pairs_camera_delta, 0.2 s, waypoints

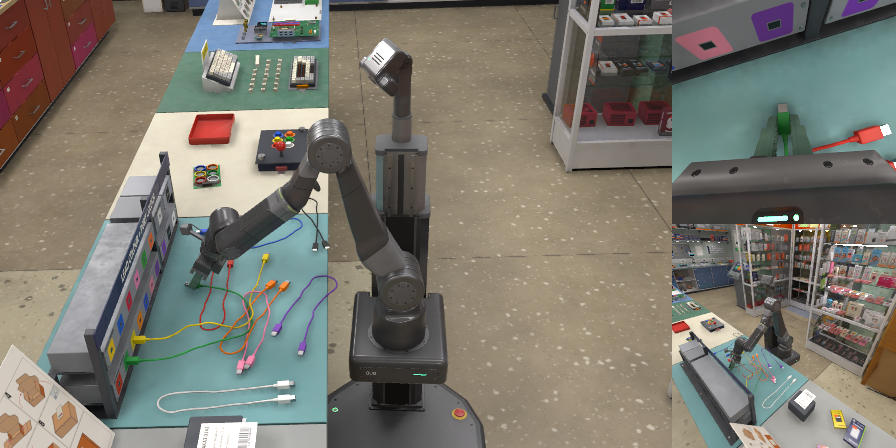R -381 157 2003, -45 69 57, 21 -54 82, 15. Base. Camera 1228, -3 -84 -54

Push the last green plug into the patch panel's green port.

position x=+6 y=-15 z=-11 rotation rx=-0.1 ry=+0.0 rz=-0.2 grip=-15 | base forward=+0 left=+0 turn_left=+0.0
